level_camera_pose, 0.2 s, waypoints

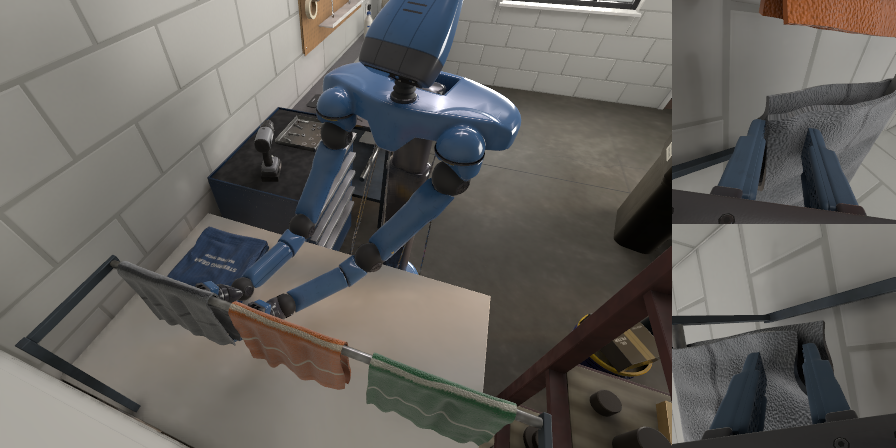R -465 818 442, -63 -51 -59, -20 84 -51, 33. L -290 828 381, -47 -59 -66, 22 -80 56, 33. Base. Camera 1902, -1 74 68, 100 2 0
R384704360437449441480584449033 L427707345453441434522420556033 B500500500

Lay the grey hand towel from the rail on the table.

R383704359437449441480584449021 L427706344453441434522420556022
